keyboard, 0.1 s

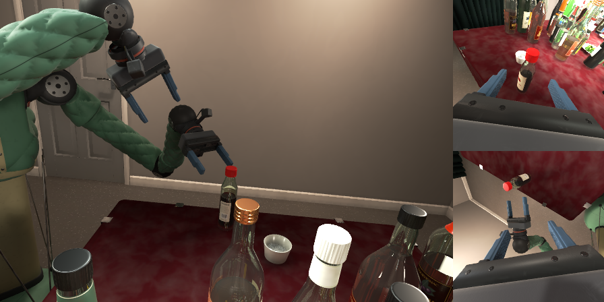R -140 140 635, 35 84 41, -73 52 -44, 78. L -3 315 728, 56 43 -71, -78 0 -62, 87. Camera 476, 3 35 94, 100 -9 0

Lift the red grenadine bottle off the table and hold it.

L> d6 f17 s8 x3
